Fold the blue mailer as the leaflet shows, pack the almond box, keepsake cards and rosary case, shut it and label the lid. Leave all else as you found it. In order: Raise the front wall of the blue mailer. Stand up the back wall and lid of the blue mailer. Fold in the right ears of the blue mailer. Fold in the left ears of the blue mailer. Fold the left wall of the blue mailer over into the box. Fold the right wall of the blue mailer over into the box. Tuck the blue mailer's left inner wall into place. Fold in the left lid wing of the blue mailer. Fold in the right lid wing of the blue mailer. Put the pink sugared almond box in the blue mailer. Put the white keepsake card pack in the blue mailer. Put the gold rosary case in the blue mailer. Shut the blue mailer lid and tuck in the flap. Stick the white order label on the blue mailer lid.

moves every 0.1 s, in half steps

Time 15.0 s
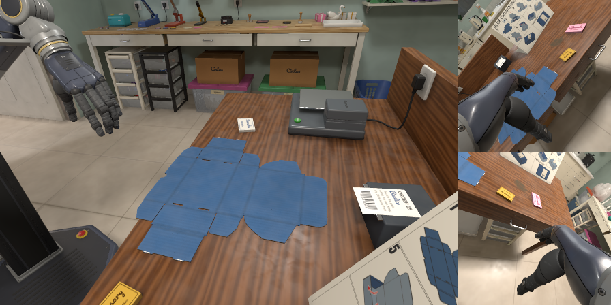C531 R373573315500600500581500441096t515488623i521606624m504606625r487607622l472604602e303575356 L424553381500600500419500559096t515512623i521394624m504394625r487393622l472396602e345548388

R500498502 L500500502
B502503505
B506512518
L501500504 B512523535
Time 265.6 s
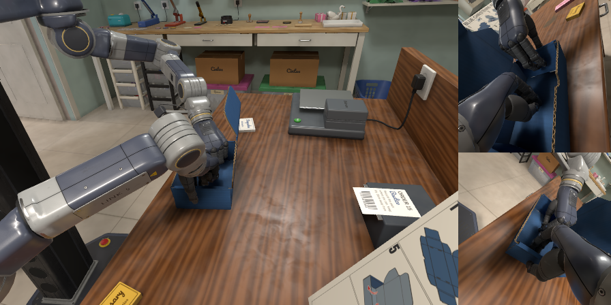C531 R477596371500600500508500600021t515531623i523568626m507568625r490541563l479540557e420561299 L483602400505599485461516591000t514453622i521451625m505453623r490457556l478458551e442546503

Rt500502500i500495499m500497499
Rt500503500i500495499m500497500 Li498515493
R498498500t500505499r500500499
Rt501507498i499495499m499497499l500500499
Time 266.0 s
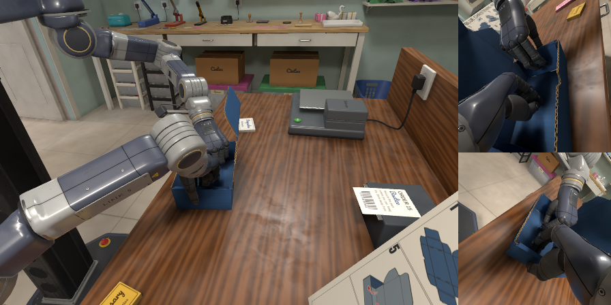C531 R478596371500600500508499600019t515531624i524565625m507566625r490541563l479540557e420561299 L483602400505599485461516591000t516451621i526454624m505453623r490457556l478458551e442546503

Rt501509498i499494499m499496499 Lt503479489i494510495
R498496502t501509498i499494499m500495499r500501499 L497510504502500500500t502484492i495507496m500509495r500499498l500500498
R495494503t501511497i499493498r500501499l501500499 L495522507506500499500t500492496i496503498m500505498l500499498
R495494503498500500500t501513496i499493498m500495499r500501499 L494526509t499501500i498500501m501500501r499499498
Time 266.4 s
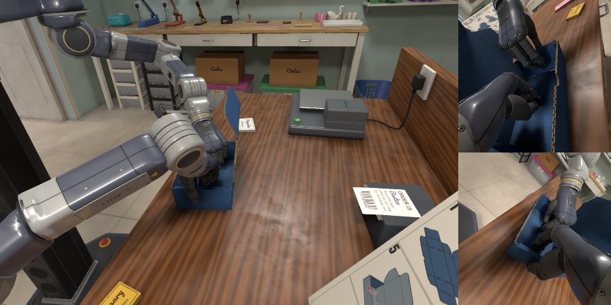C531 R477596371501600500508500600015t515532624i523562625m506563624r490541561l479540556e419561299 L483602400506599485462516591000t515450621i524453624m504454623r490456555l478457550e442546503

R497496504t502515495r500500499l500501499 Lt499506502i500498502m502497502r499500500
Rt503515495i500494499m500495499r500500499 Lt499506501r500501502l501501502
Rt503517494i500493498m500495498r500500499l500501499 Lt498505501i501498501m500498502r500502504l501502503
Rt503518494i499492498m500495498r499500499 Lt499497498i500501499m500501499r500502505l501502504
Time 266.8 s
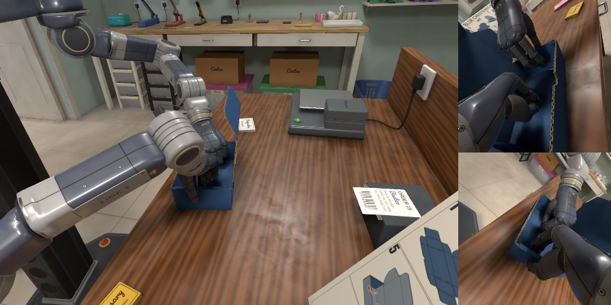C531 R477595371501600499508500600013t515533623i524561625m506561624r490541560l478541554e420560299 L482602400506599486462516591000t515453621i524453625m505453623r490457556l478458551e442546503

Rt503520493m499494498r499501499 Lt501486494i498507497m499506497r500501503
Rt503521492i499491497r500501499l500500499 Lt503478489i496511495m499510494r500499500l501500500
Rt503522491i499491497m499493497r500501499 Lr500499498l500499498
Rt504523491i498490497m500492497r500500499 Li495509495m500509494r500499498
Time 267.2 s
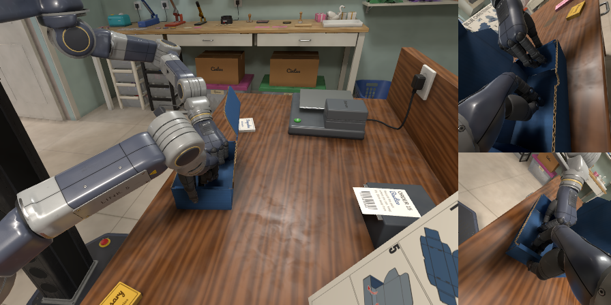C531 R477595371500600500508500600012t515533624i524560625m506561625r490542559l478541553e420561299 L483602400506599485461516591000t517450620i526454624m506454623r490458558l478459553e442546503

Rt504524491r500500499 Lt501484492i495507496m498508495r500499498
Rt504525490i498489497r500500499l500500499 Lt500487494i495507496m498506496r500500499
Rt504526489i499489496m499491496r500500499 Lt499485491m498508495r500499498l500500499
R499496504t504527488i499488496r500501499 Lt499493495i497505498m498504498r500499498l500499498
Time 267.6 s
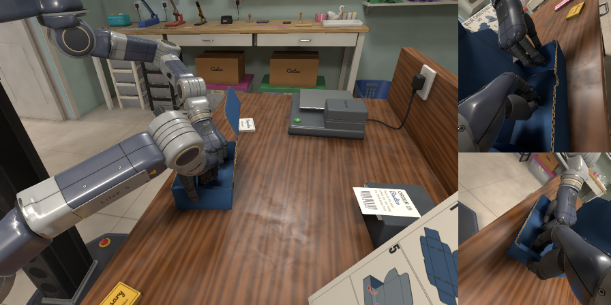C531 R477595371501600500508500600011t515534624i523560625m506560625r490542558l478541553e420561299 L483602400506599485461516591000t515448620i525453624m504454623r490457556l478458551e442547503

R499494504t504528488r500501499l501501499 Lt499502500i499501501m501500501r500499498
R499492504t505529487i498488495m500491495r500501499 Lt498509503i501497502m501496503
R499490506 Lt498508502m501496502r500501501l501501501
Rt505530486i498487495m500490496r500500499l500500499 Lr500502503l501502503
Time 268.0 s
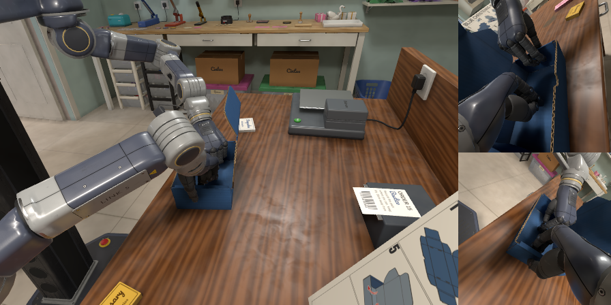C531 R477595370500600499508501600004t516537623i523556624m506557623r490543557l479542552e420560299 L483602400506599486462516591000t515451620i524454624m505454623r490457555l478458550e442546503

R499490508502500500500i498490497 Lt497507501i502496501r500502504l501502504
Lm500496502r500501503
Rt504529486i498490496m499493497 Lt496507501r500500502
R499492506 Li503495502l500500501
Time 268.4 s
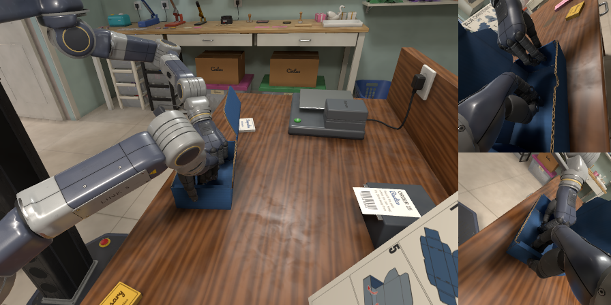C531 R477595370500600500508500600004t516537623i524556625m506556623r490543556l478542551e420560299 L483602400506599485462516591000t515452619i525454624m505454623r490458559l478460554e442546503

Lm499496503r500500501
Lt495507502i503494503m499495503
Lt495507501
R499496504504500499500t503525489i498491497m500494498 Lt495507501i504493502
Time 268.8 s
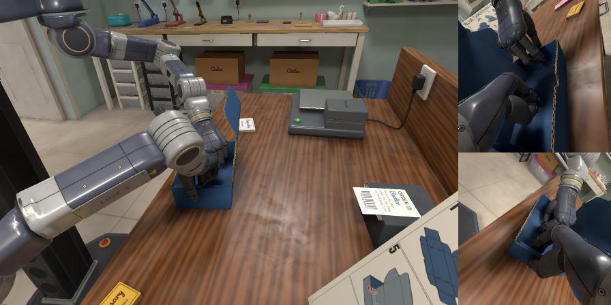C531 R477595370500600500508500600004t516537623i524556625m506556623r490543556l478542551e420560299 L483602400506599486461516591000t515453618i525455624m504455623r490458560l478460554e442546503

R500502502508500499500t503523490i498492497m500495498 Lt495507501
R500508500510500500500t503521490i498493497m500496498 L497526506
R498514498510500500500t502520491 Lm499494504
R498518498508498499500t502519492m500496499
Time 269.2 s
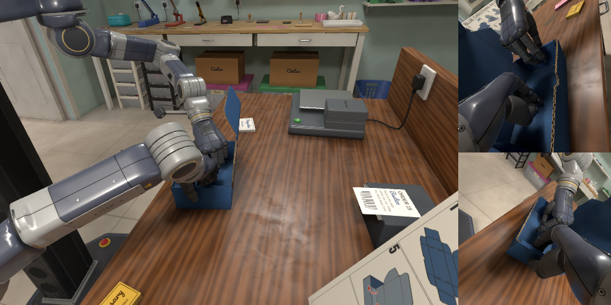C531 R477596370501600508509492599004t515539622i523557625m506558624r490543556l478542551e416563299 L483603400507599486461516591000t515453618i525455624m504456622r490458560l478460554e442546503

R500520500
R500522500t502517493 Lm499493504
R500524500500500502500t502516494
R500524500
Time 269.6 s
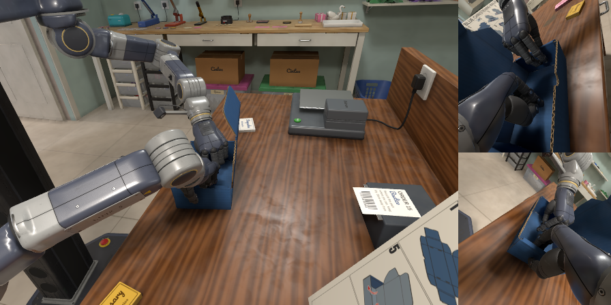C531 R477597370501600509508491599004t515539622i523558625m507559625r490543556l478542551e415565299 L483603400507599486461516591000t515453618i525455624m504456622r490458560l478460554e442546503

R500522500
R500524500t502514495m499493496
R500528500
Lm498493505
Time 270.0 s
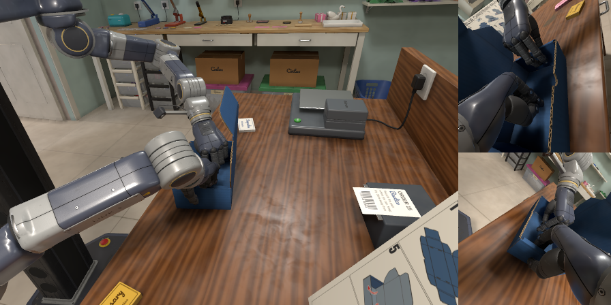C531 R477597370502600510508490599004t515538622i523557625m506558624r490543555l478542551e415565299 L483603400507599486461516591000t515453618i525455624m504456622r490458560l478460554e442546503

hold
Lm498492505
hold
hold
R498520500t501507498i499496499m500497499
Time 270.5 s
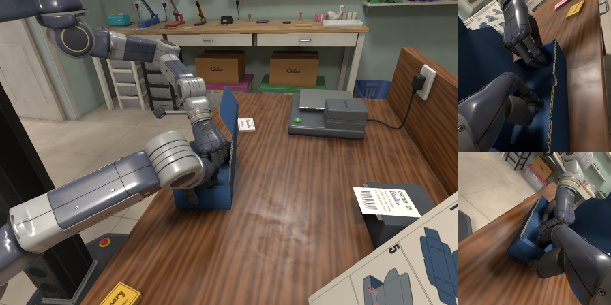C531 R477598370502600509508490599004t515538622i523557625m506558624r490543555l478542551e415565299 L483603400507599486461516591000t515454618i525455624m504456622r490458560l478460554e442547503

R498514500t499500500i500499500m500499500
R500508500t500499500i500501500m500501500
R500498502t500498500i500503500m500503500
R500486502493500503500t500497500i500504500m500504500e515480495
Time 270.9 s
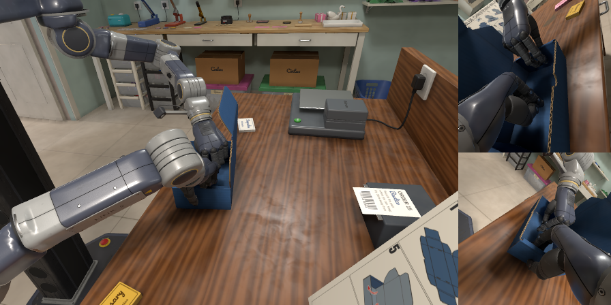C531 R477597370501600508508492599010t515535623i523560625m506560624r490543556l478542551e415565299 L483603400507599486461516591000t515454618i525455624m504456622r490458560l478460554e442546503

R500472502487500502500t500492500i500509500m500508500r500499502l500499501 Li504492503
R500464502488500500500t500486501i500513500m500512501r500498504l501497503
R500460500492500501500t500487501m500510501r500499503l501498505 Lm498491505
R499456496m500506501r500499506
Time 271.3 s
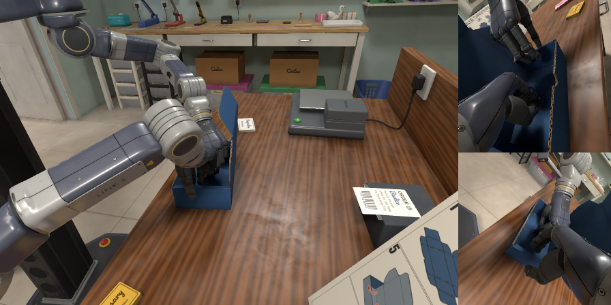C531 R477588370500600500508500600036t515522624i523573625m506572625r490541560l479539555e420559298 L483602400506599486461516591000t515454618i525453624m504455623r490458560l478460554e442546503

R499456496l500500502
R501472496m500501500r500499505l500500502 Lm498492505
Ri501501500m500501500r500500502
Rr500500502l500500502
R500502500
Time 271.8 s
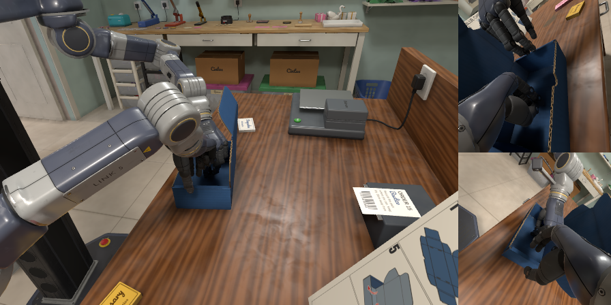C531 R477584369500600500508500600039t515520624i524574625m506574625r490540565l478539557e422556297 L483602400506599486461516591000t514454618i525453624m504455623r490458560l478460554e442546503

Rt500504500i500497500m500496500l500500502 L497520506t496504501
Ri500496500 L495486515t495509502i504488503m498486506r500501502l501500501e501482508
Rt500504500i500496500m500495500 L493448525t495519502i505480504m497477506r500502503l500500502e496460522
Rt500503500i500496500m500496500 L493420525t498525503i501478503m499478502r500502504e491454525
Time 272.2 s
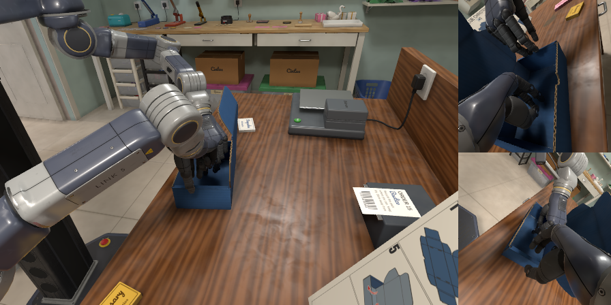C531 R477584369500600500508500600032t515523624i524571625m506570625r490540566l478539559e422556297 L483597403506599488461514591007t510463620i529441628m501441629r490460562l479460555e441542505

Rt500503500i500496500m500496500 L487418526500504500500t501518502i498484500m501484499l500500502e490456523
Rt500503500i500496500m500495500 L489438528502512500500t502510502m502491498r500500502
R499500504500502500500t500503500i500496500m500496500 L495458530504518501500t502502501m502497498l500500502
R500496522502516498500t500503500i500496500m500495500e500500500 L499476530504524501500t502500502i498500499m502500499r500499501
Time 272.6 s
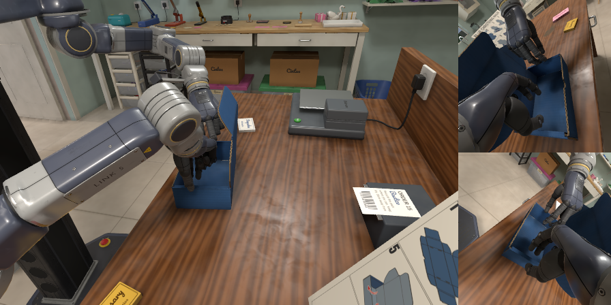C531 R477584370500600500509500600023t515527624i524566625m506564625r490540566l478539559e422556297 L481583410505599489469512594041t512481622i527426628m503425627r490461565l478460558e438535510

R501490541507528497500t500503500i500496500m500495500e498506502 L499490530502530500500i498501499m502501499r500499501
R499486549509534497500t500503500i500496500m500495500e499512506 L499498530502532500500t501499501i498501499m502501499l501501501
R497488550511534498500t500504500i500496500m500495500e500514510 L499502530504532501500t501499500l501501501
R499490551511532496500t500504500i500496500m500495500e500514510 L499508526504530501500t501499500
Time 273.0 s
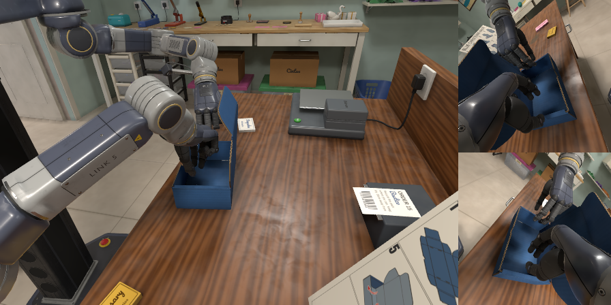C531 R478581380502600506532494594013t515531624i524560625m506558625r490540566l478539559e422558298 L481582417502599490492510599038t513480624i525427626m505427626r490460566l479461559e437537511

R500494547509530496500t500504500i500496500m500495500 L500516522504528501500
R500506543509526497500t500504500i500496500m500495500 L499530516502520500500t501499501i499501499m501501500
R503518537507522497500t500504500i500496500m500496500 L498542510502512500500
R505534529504514499500t500504500i500495500 L499550504e499520494
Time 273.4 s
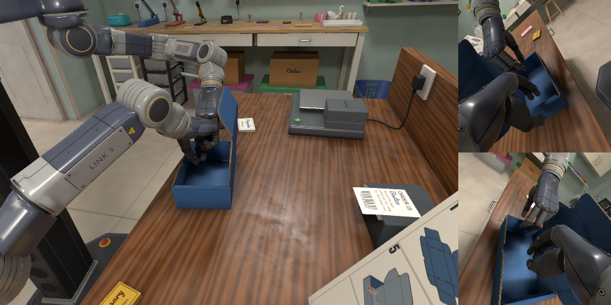C531 R479582390507599511550487585003t515536624i524556625m506552625r490540566l478539559e422562302 L481588420500600491508509599037t514479624i524428626m506427626r490460566l479461559e437541509

R506548523502508498500t500504500i500495500 L498550500e499520492
R507558518t500504500 L496532499e499516494
R508560514t500504500 L498510500500500500500e500506498
R504556509t499504500
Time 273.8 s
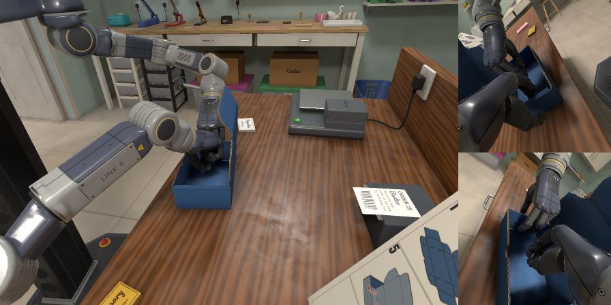C531 R481595394507599511553486583000t516540624i524551625m506551625r490540566l478539559e420567305 L481596420500600492508508599036t514479624i524428625m506428626r490460566l479461559e437544509

R503548507t500507498i498496499m500496498r500500499
R501542504t502517493i497491497m499491496r500500497l501500498
R500536502t502519492i497490496m499490495
R498526500r500500497l501501497
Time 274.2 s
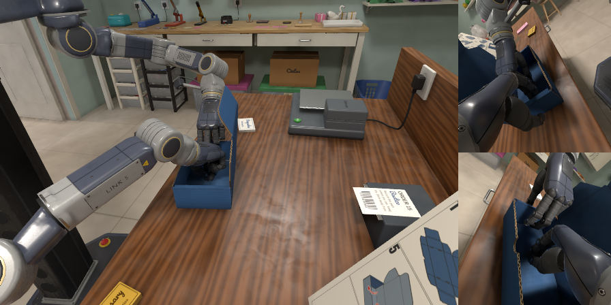C531 R482602395508599512553485583000t515545623i524550626m506549625r490540564l479539558e418571307 L481595420500600492508508599036t514479624i524428625m506428626r490460566l479461559e437544509

Rt503525487i496485493m499487492r500500497
Rl501500498
Rr500500497l500500498
R500524498i501483492l500500498
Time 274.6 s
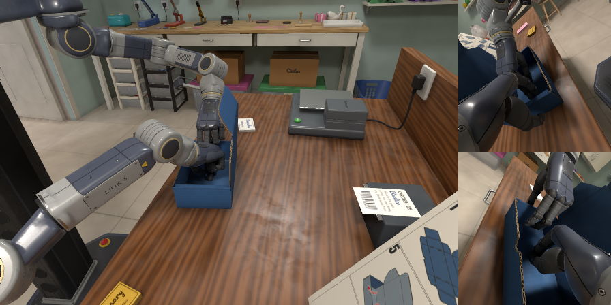C531 R481602395508599513553485583000t514546623i518552626m506549624r491540561l479540555e418571307 L481595420500600492508508599036t514479624i524428625m506428626r490460566l479461559e437544508

Rr499500497l500500498
Ri501482492l500501498 L502500502
Rr500501498l500501498 L504500503
Rt504524487
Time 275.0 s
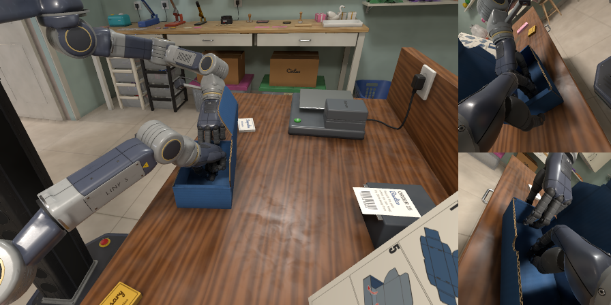C531 R483602395509599513554484583000t515546622i523551626m506548624r490541558l478541552e418571307 L481596421500600492508508599036t514479624i524428625m506428626r490460566l479461559e437544508

Ri496484493r500501499l500501499
Ri495485493r499501499l500501499
hold
Rr500501499 Lt501495500i500505500m500506500
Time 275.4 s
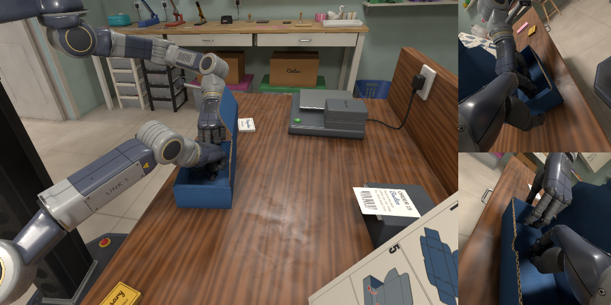C531 R483602395510599513554484583000t516547622i525549625m506547624r490542556l478542551e418572307 L481596421500600492508508599036t514479624i524428625m506428626r490460566l479461559e437544508

Rt503523488i494488494r500502499
Lt500495500i500505500m500506499
Ri495488494 Lt500496500i500505500m500506499
Ri498486493 Lt500496500i500505500m500506500
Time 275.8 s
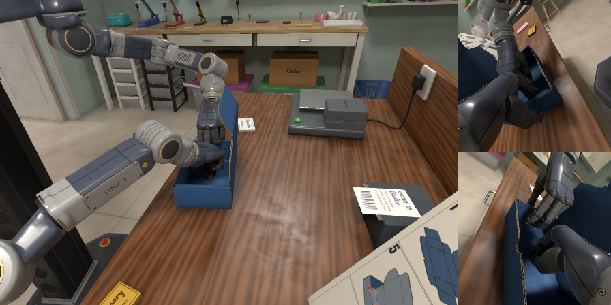C531 R481602396508599513553484583000t514547622i520550625m505547624r490543556l478542551e417572307 L481595421500600492508508599023t515473624i524434625m506435625r490460566l479461559e437544508

Lt500495500i500505500
Lt500495500i500505500m500505500
Ri495487494 Lt500495500i500505500m500506500
Ri494489495 Lt500495500i500506500m500505500
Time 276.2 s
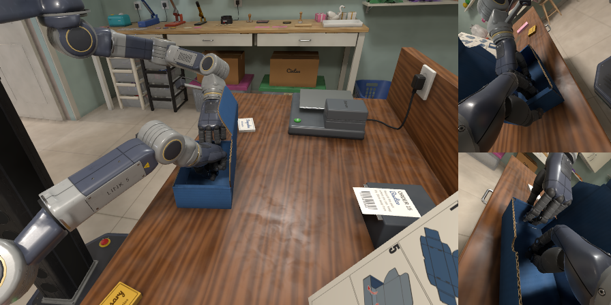C531 R483602396509599513553484583000t516548622i525547624m506547624r490543556l478542551e418572307 L482596421500600492508508599011t515467625i524441626m506442625r490460566l479461559e437544508

Lt500495500i500506500m500505500
Ri496487494 Lt500500499i500506500m500501500
Lt501494498i499502499m500503498
Lt502486496i498505498m499506497r500500498l500500498
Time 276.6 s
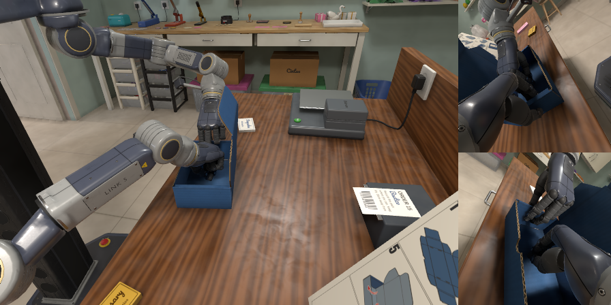C531 R481602396508599513553484583000t513547622i519550625m505547624r490543556l478542551e417572307 L481595421500600492508508599007t514467625i524446626m507445626r490460566l479461559e437544508

Rt504515492i502490496m499493496r500501498l500501498 Lt503479493i498507496m499508496r500500497
Rt505522487i501485493m499490494r500500499l500501499 Lt503478492i498509496m499509495l501500497
Lt503478492m499510495r500500497
Rt505521489r500500501l500499501 Lr500500497l501500498
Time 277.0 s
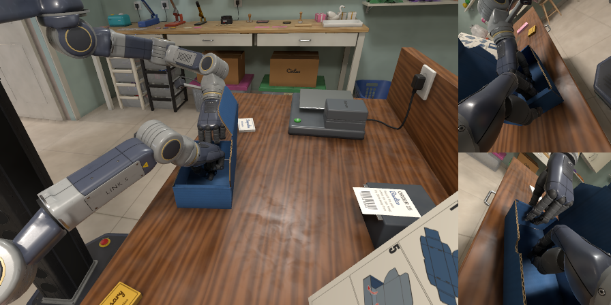C531 R481602396508599514553484583000t513546621i518549625m506547623r490543555l478543550e418572308 L481596421500600492508508599004t515465624i524445625m506446625r490460563l479461556e437544508

Lr500500497l500500498
Rr500500501 Lr500500497l500500498
Rl501500500
Lt503479492r499499497l500499498
Rt503517492i502489495m498494496r499501498l500501499
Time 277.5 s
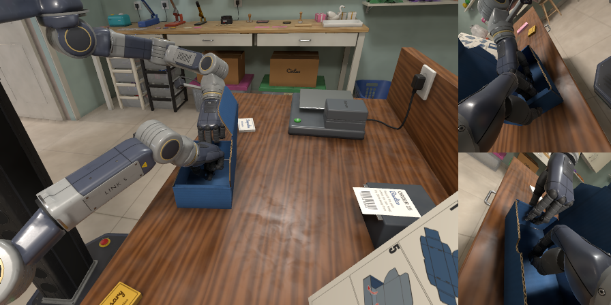C531 R481602396508599513553484583000t514546622i519550625m507547624r490543556l478542550e417572307 L481596421500600492508508599004t514465624i524446625m505446625r490459558l479460553e437544508

Rt502508497i504494498m498498499l500501498
Rt501498500i504498500m499503501r500501498 Lr500499499l500499499
Rt500495501i501501501m500504502r500500501l501499501
Rt499495501i501502501r500499503l501498503 L502502500
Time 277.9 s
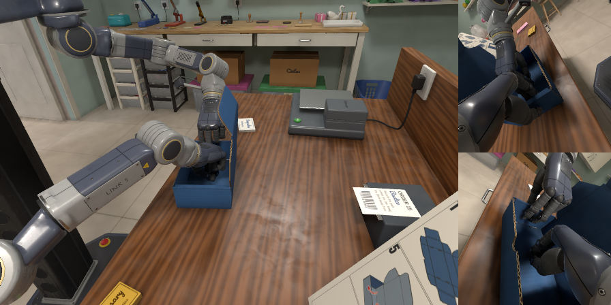C531 R483602395509599513554484583000t515546621i524549625m505547624r490544555l478542550e418572307 L481596421500600492508508599004t515465624i524446625m505446625r490459557l478459552e437544508

Rr500498504l501498504 L502508502t502479492i498510496r500499499l500499499
Rr500498504l501499503 L501514504
Rt499496500m499504502l501500502 L501518504
Rt499495500i501502501l501500502 L501522506
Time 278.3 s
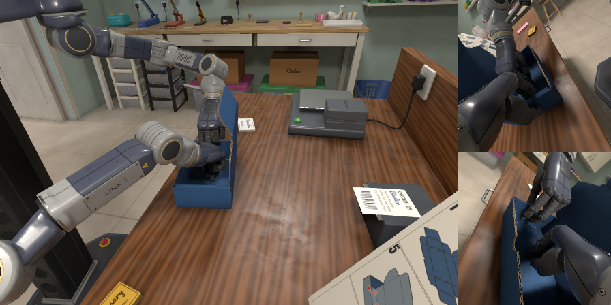C531 R483602395510599513554484583000t515545620i524550626m504548624r490542559l479541554e418572307 L481596421500600491508509599004t514464624i524446625m505445625r490458556l478458551e436545509

Rr500500501 L501524506
Ri502503501 L501528506
L501532506
L501530506
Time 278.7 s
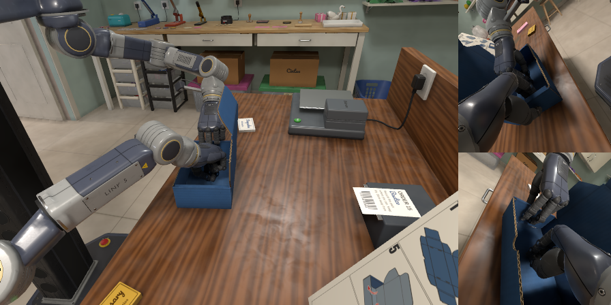C531 R483602395510599513554484583000t514543620i524550626m504548624r490542560l479540555e418572307 L481597421500600490508509599004t514464624i524445625m505445625r490458556l478458551e436546508

L501530506
Ri501502501 L501532506
hold
hold
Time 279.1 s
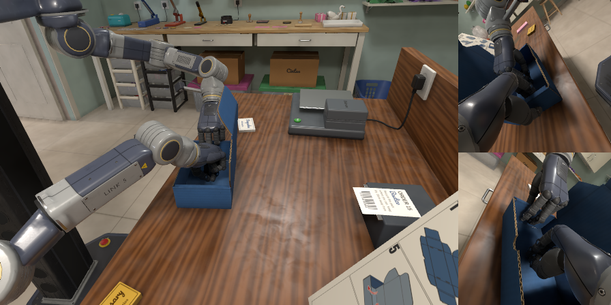C531 R482602395510599513554484583000t514542620i524550626m504549624r490542560l479540555e417572307 L481598421501600491508509599004t514464624i524445625m505445625r490457555l478458551e436547508

Rm500503502
Rt499499501i500501500
Ri499500500
Ri500499500
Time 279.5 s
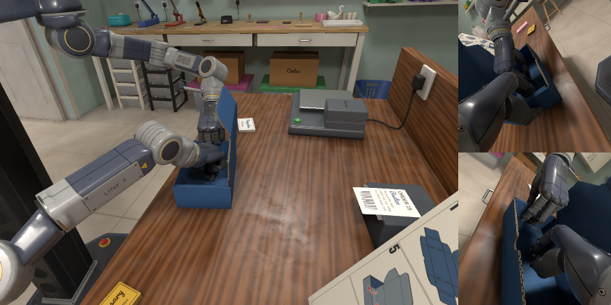C531 R482602395510599513554484583000t514542621i524550626m504549624r490542560l479540555e417572307 L481598421501600491508509599004t515464624i524445625m505445625r490457555l478458551e436547508

L501526506t501490497i498505498m500505498
Rt500505499i499497499m500499500 L501520506t500501500i500501500m500501500
Rt501516494i497492496m500494497 L501512504t500501500i500499500m500499500
Rt503526488i496487493m500489493r500500498l500500499 L501504504t500502500i500497500m500497500
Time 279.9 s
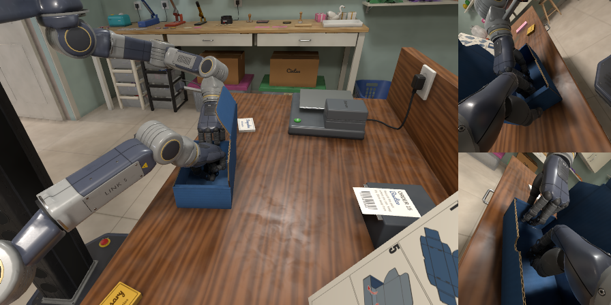C531 R482602395509599513553484583000t514546620i523549625m504548624r490542560l479540555e418572307 L481598421501600491509509599008t514466624i525443626m505443626r490457555l478458551e436546508

Ri496487493r500501497l500500498 L499494504504500503500t500503500i500496500m500496500e508480501
Rt503522490 L500480502510498502500t500508500i501490500m500491500r500501502l500501501e516466499
Rt502522489r500501498l500501498 L498466500512498500500t500515500i501481499m500486499r500503504l501503503e519464497
Ri497486494r500501498 L498460500510500500500t501511500i499485499m501485499r500501506l501502506e517466497
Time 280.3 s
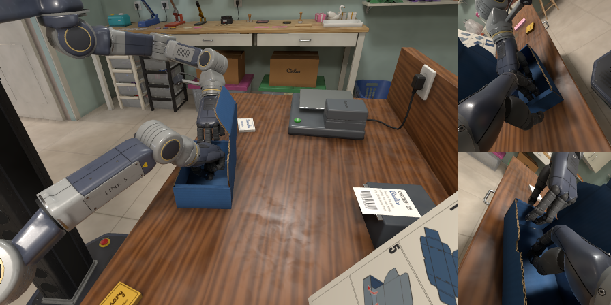C531 R482602396509599513553484583000t516547621i522551625m508548624r490543557l478541552e417572307 L481592422501600498508502600033t514477624i525428625m505431625r490460559l478460553e439541508

Rl500501499 L502458502i499493500m501492500r500501504l501502505e510468502
Rt503523489i498484493m497489494 L501456506502500500500i499500500l500500502
Rt501516493i499489495m497493496r500501498l500501498 L501466506502500500500t500501500r500500502l500500502
Rt500508497i502493498m497498499 L500484502r500500502
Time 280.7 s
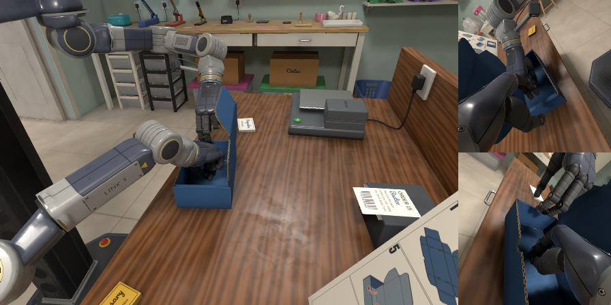C531 R482602396509599513553484583000t514547621i521551625m505548624r490544555l478542550e417572307 L481584423501600500508500600040t515480624i524425625m506425625r490460563l478461557e440534509

Rt500498500i504498500m499502501r499501498l500501498 Lr500500502
Rt500495500i502500500m500503501r499500500l500500501 Lr500500502l500500502
Rr500499503l501499503 Lr500500502
Rt501507497i499496498m500498499r500498504l501498504
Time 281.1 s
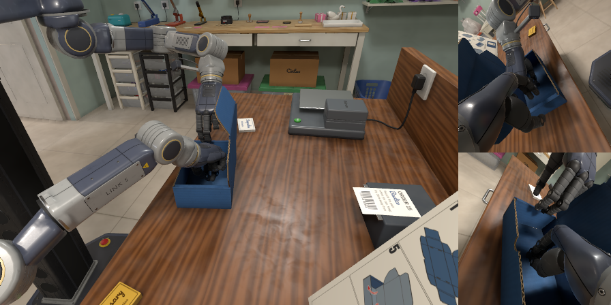C531 R482603395509599513553484583000t514544621i524548625m504548623r490543557l478542552e418572307 L481584423500600500508500600040t515481624i524425625m506426625r490460565l478461559e440534509

Rt502519492i497491495m500492496
Rt503524489i496488494m500490494r500499500l501500500
Rt504523489r500501498
Ri496489494m500491495l500501498
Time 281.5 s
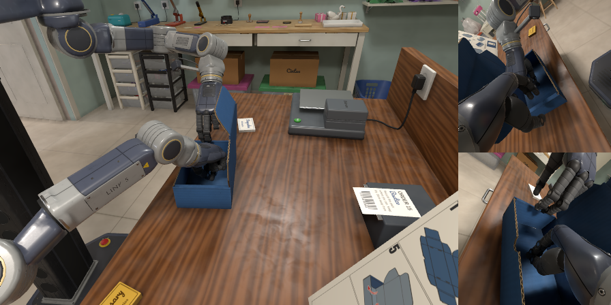C531 R483603395510599513553484583000t516547621i524548625m508547623r490543557l479541552e418572308 L481584423500600500508500600040t515481624i524425625m506426625r490460566l478461560e440534509

Ri496489494
Rt502522489i495490494 L498502500
Ri496488494m497489494r500500499 L498500502500498502500
Rt503523489i497485493 L499494508499486506500
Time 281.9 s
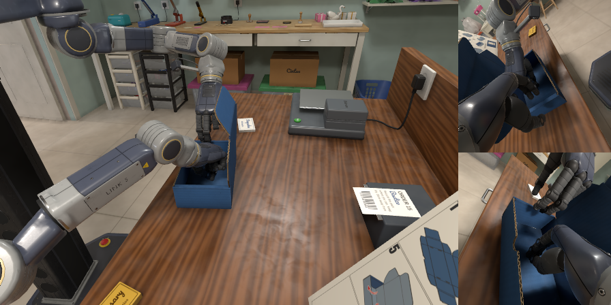C531 R483602395510599513554484583000t516548621i524550625m507548624r490543556l478542551e418571307 L481584423499600500506500600040t515481624i524425625m506426625r490460566l478461560e440534509

Rt502518491i496488495m497491495r500501499l500500499 L497486518498474512500
Rt501510495i498493497m498495498r500501498l500501498 L496482522498470514500
Rt499501499i499499500m498499500r500501498 L496484522498470514500
Rt499494501i501502501m498503502 L496486520498470514500e478486518
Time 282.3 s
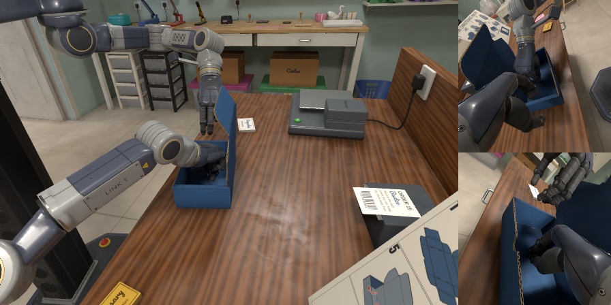C531 R483602395509599513554484583000t515547621i524548625m504547624r490544554l478543549e417572307 L480580428489599497483501599040t515481624i524425625m506426625r490460566l478461560e435533513

Rt499494501r500499502l501499502 L496486520497472516500e478486518
Rt499495500r500498504l501498503 L499488518493472515500e479496515
Ri501503501r500498504l501498504 L503490519491472515500
Rr500499503l501499503 L505494517489474514500
